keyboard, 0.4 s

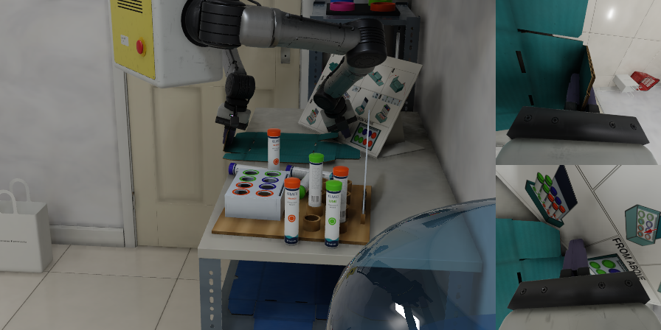R 301 623 2050, 38 80 47, 91 -41 -4, 0. L -64 641 2024, -22 97 3, -96 -22 16, 3. Base. Camera 1528, 0 34 94, 100 0 0

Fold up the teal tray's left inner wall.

R> r1 w2 z5 L> d1 f1 w6 e1 j1 x3
